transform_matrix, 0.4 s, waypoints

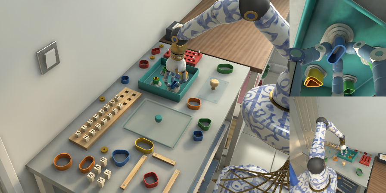R 540 71 41, 6 -6 -100, 100 -2 6, 23, tips 0 -19 147, 17 10 146, -16 10 147. Base. Camera 129 1099 864, 37 -68 -64, -87 -49 2
matrix: 0.020 0.998 0.063 0.540 0.998 -0.016 -0.062 0.071 -0.061 0.064 -0.996 0.041; gripper: 0.023; thumb: 0.000 -0.019 0.147; index: 0.017 0.010 0.146; middle: -0.016 0.010 0.147
base: 0.000 0.000 0.000

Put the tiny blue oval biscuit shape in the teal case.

matrix: 0.020 0.998 0.063 0.540 0.998 -0.016 -0.062 0.071 -0.061 0.064 -0.996 0.038; gripper: 0.008; thumb: 0.000 -0.015 0.146; index: 0.016 0.008 0.146; middle: -0.014 0.007 0.146
